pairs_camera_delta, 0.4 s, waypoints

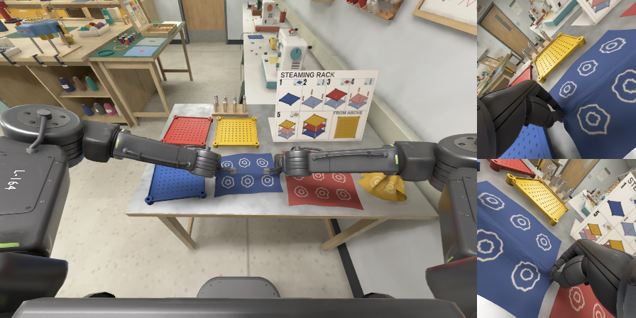R 146 50 644, 0 64 77, 0 -77 64, 0, tips 11 35 103, 14 43 104, 6 38 53, -8 36 47, -18 35 43. L -79 49 645, 0 64 77, 0 77 -64, 0, tips 12 -38 102, 14 -45 105, 5 -38 52, -9 -36 47, -18 -35 43. Base. Head 0 50. Camera 563, 0 -64 -77

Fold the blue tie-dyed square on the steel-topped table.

R: position x=+0 y=-13 z=-17 rotation rx=-4.0 ry=+0.3 rz=-0.3 thumb thumb_x=+7 thumb_y=+31 thumb_z=-18 index index_x=+7 index_y=-30 index_z=-21 middle middle_x=+0 middle_y=+0 middle_z=+0 ring ring_x=+0 ring_y=+0 ring_z=+0 little little_x=+0 little_y=-1 little_z=+1 | L: position x=+0 y=-12 z=-17 rotation rx=-3.5 ry=+0.0 rz=+0.0 thumb thumb_x=+5 thumb_y=-28 thumb_z=-17 index index_x=+7 index_y=+33 index_z=-22 middle middle_x=+0 middle_y=+0 middle_z=+0 ring ring_x=+0 ring_y=+1 ring_z=+0 little little_x=+0 little_y=+0 little_z=+0 | base forward=+0 left=+0 turn_left=+0.0
